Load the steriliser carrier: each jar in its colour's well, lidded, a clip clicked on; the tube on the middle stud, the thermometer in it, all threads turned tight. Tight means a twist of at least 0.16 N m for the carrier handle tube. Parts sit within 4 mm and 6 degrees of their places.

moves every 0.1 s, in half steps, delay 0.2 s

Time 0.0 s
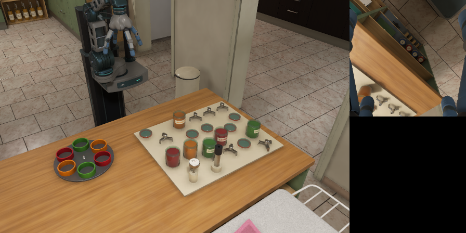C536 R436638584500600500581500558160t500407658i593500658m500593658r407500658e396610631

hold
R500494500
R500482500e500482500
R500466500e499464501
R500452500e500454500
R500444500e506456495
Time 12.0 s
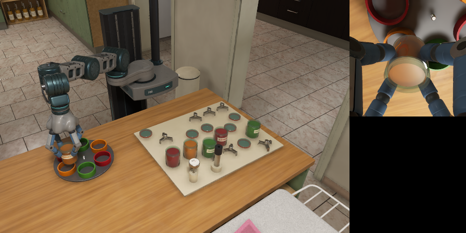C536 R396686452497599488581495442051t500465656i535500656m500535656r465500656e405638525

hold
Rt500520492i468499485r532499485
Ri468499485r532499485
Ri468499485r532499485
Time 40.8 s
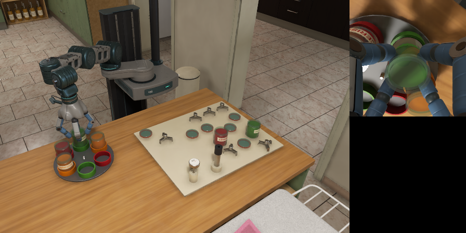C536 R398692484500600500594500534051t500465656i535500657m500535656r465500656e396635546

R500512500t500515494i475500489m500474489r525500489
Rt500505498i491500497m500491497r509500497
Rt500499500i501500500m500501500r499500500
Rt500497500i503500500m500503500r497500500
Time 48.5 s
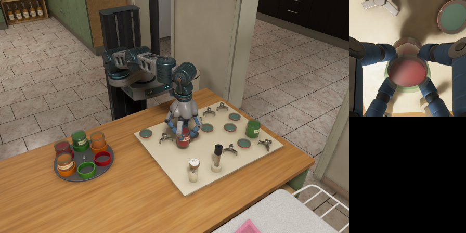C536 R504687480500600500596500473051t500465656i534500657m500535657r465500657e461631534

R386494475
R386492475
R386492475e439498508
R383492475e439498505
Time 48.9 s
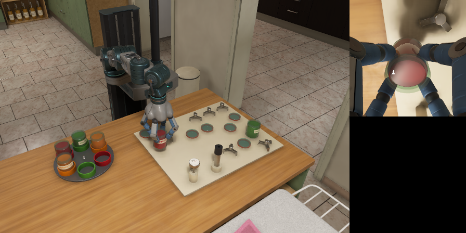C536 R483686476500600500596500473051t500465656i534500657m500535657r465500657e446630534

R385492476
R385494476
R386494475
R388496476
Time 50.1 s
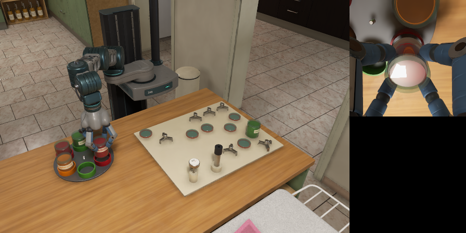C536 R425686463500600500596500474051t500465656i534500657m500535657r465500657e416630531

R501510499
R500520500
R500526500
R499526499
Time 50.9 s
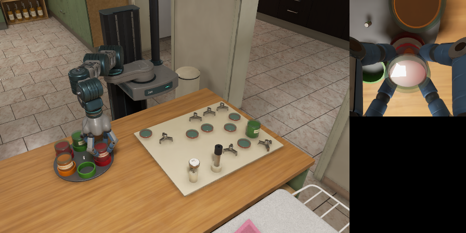C536 R425693463500600500596500474051t500465656i534500657m500535657r465500657e416637531

Rt500505498i490500497m500491497r509500497
Rt500499500i501500500m500501500r499500500
Rt500497500i503500500m500503500r497500500
Rt500496500i504500500m500505500r496500500
hold
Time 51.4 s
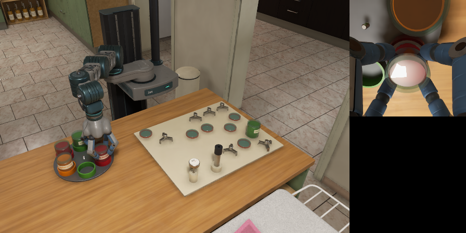C536 R425696463500600500596500474053t500464656i535500657m500536657r464500657e415640531

Ri504500500m500503500
Rt500498500m500502500r498500500
Rt500498501i503500500m500502500r498500500
Rt500498501
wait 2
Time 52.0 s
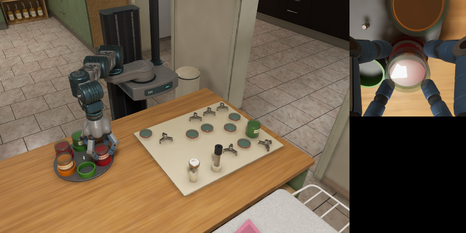C536 R425695463500600500596500474065t500458657i542500657m500542657r458500657e415640531

R500482500
R500462500t500497500i503500500m500503500r497500500
R503434500
R511418503
R545430513500502500500
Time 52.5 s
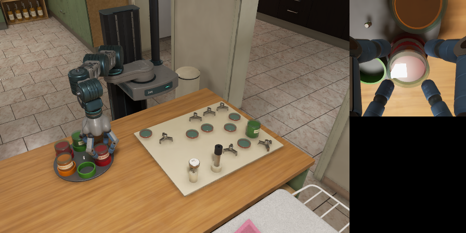C536 R425692463500600500596500473067t500457657i543500658m500543657r457500657e416636531

R580456521500504500500
R602482525500504500500
R607496526499504501500
R608502528
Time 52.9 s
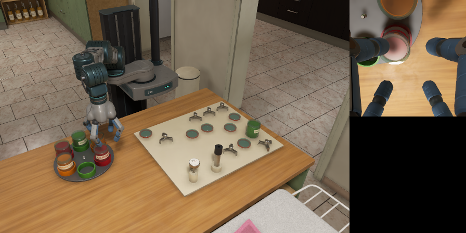C536 R434678466500600499596500472072t500455657i545500658m500545657r455500657e421623533

R609504529
R611504528499502499500
R609504529
R607502529
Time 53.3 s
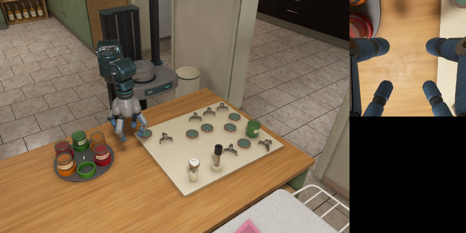C536 R456678471499600498595500470072t500455657i545500658m500545657r455500657e431624536

R608502528
R609502527499500499500
R608502528
R608502528
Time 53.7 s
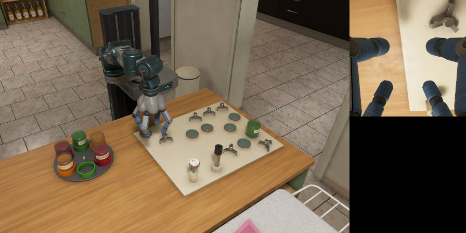C536 R479679477499600498595500469072t500455657i545500658m500545657r455500657e443625537

R608504528499502499500
R609504529
R609502529
R608502528497502497500
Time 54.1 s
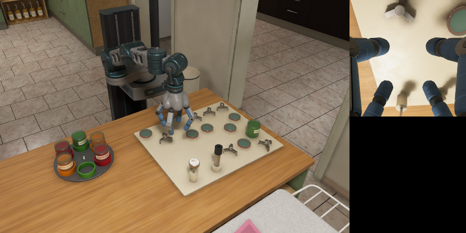C536 R498679482500600497595499469072t500455657i545500658m500545657r455500657e456627537

R609502527
R607502526
R608502528499502499500e579520503
R608502528499504499500e583526504
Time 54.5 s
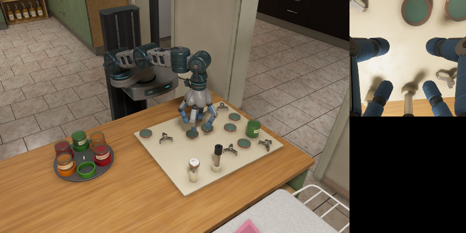C536 R524680489501600496594498467072t500455657i545500658m500545657r455500657e471629537

R608502528497504497500
R608504528497504497500
R608502528497504497500
R608502528499506499500e592508508
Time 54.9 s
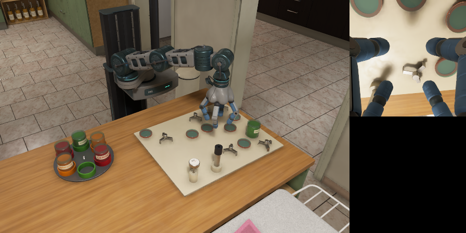C536 R546680494502600496594497465072t500455657i545500658m500545657r455500657e489633537

R608504528500506497500e592504513
R604508526499506496500e590508515
R597508525497506497500e588516519
R577512518e576518517
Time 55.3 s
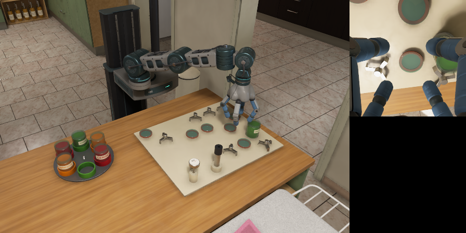C536 R569681500503600496592496461072t500455657i545500658m500545657r455500657e508635539

R555514515499498499500
R524508505
R506502500
hold
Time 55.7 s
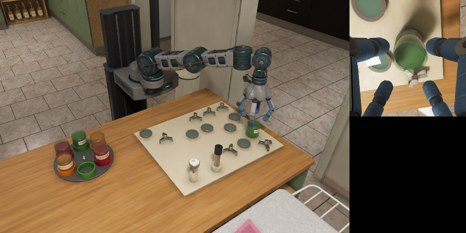C536 R585684505503600495591495460072t500455657i546500658m500545657r455500657e523636543

R500500500
hold
R499510499
R497528497
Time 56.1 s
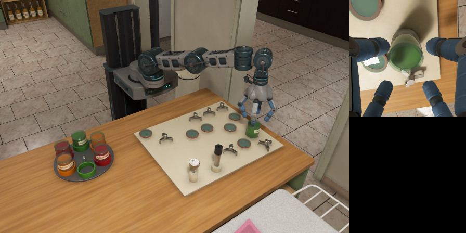C536 R586684505504600495591494460072t500455657i546500658m500545657r455500657e524637543

R497544497
R499548496
R500540500t500512500i488500500m500489500r511500500
R499526499
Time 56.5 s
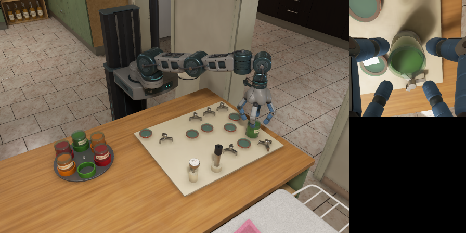C536 R586689504504600494591494460072t500455657i545500658m500545657r455500657e523642542

R500512500t500511500i488500500m500488500r511500500
R500504500t500502499i496500498m500497499r503500499
Rt500511495i483500493m500484494r515500494
Rt500519491i470500486m500471487r528500487
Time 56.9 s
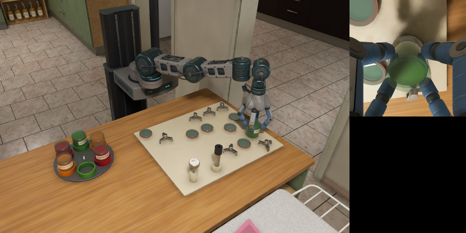C536 R586695504504600494591494460054t500464658i537500658m500537658r463500657e523647541

Rt500523490i466500483m500466484r533500484
R500498500t500522491m500467484
R500488500
R496474498t500521491
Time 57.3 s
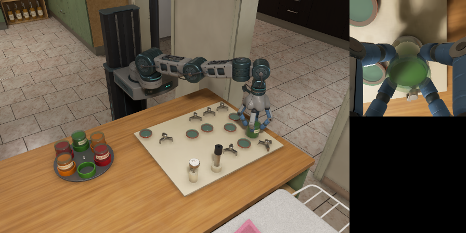C536 R586695504504600494592494460051t500465656i535500657m500536657r465500656e523647541

R473454492500504500500
R447444484500508500500e454442486
R416452472500510500500
R398468467500512500500
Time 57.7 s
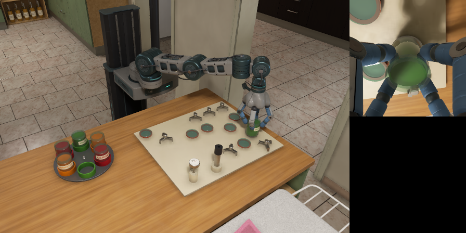C536 R584691503504600495591494459051t500465656i535500657m500536657r465500656e521643541

R390482464500512500500
R388486465501512499500
R388488465503514500500
R387488463503514500500
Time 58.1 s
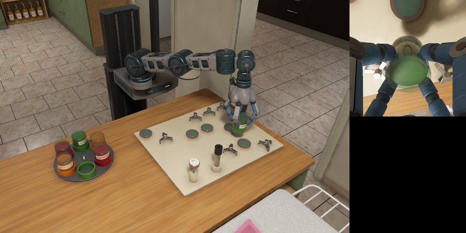C536 R568684498504600493588494453051t500465656i535500657m500536657r465500656e504636536

R388488465501514501500
R388488465501514501500
R388488465501516501500
R388488465501516499500
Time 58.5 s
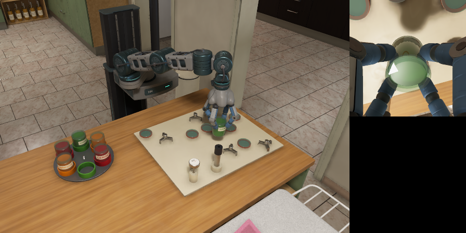C536 R542681489503600493582494444051t500465656i535500657m500536657r465500656e485633533

R388488465501516499500
R390486464500516500500
R390488464501516501500
R390488464501518501500
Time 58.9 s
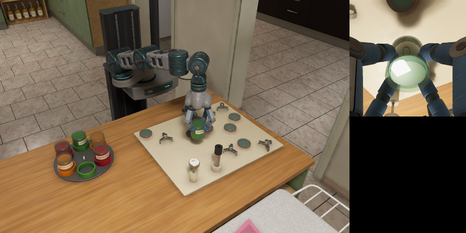C536 R519679482503600493575493435051t500465656i535500657m500536657r465500656e468629532

R388488465501518501500
R389488466500516500500
R391488465500516500500
R390486464500518500500
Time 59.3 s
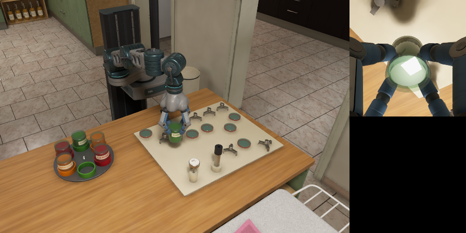C536 R499677475502600493568494427051t500465656i535500657m500536657r465500656e453627532

R390488464501516501500
R390486464501516501500
R391488465499516501500
R392486464499516501500
